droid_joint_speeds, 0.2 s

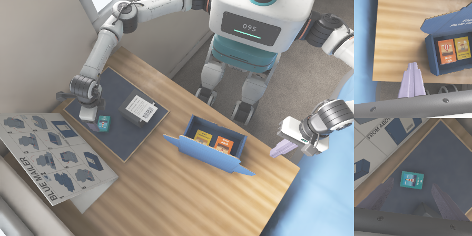R joints 103 36 -105 47 -89 90 -101, 621 -428 99, 6 -19 -98, -94 -35 0, 94. L joints 100 56 -81 103 -84 89 -132, 501 239 161, 24 -17 -95, -3 -98 17, 0. Torso joints 239. Base. Camera 778 39 932, -31 -19 -93, -42 91 -5

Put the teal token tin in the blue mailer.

[-0.29, -0.02, -0.02, -0.04, -0.04, -0.27, 0.07, 0.27, 0.00, 0.00, 0.00, 0.00, 0.00, 0.00, 0.00, 1.00, 0.000, 0.000, 0.000, 0.00]
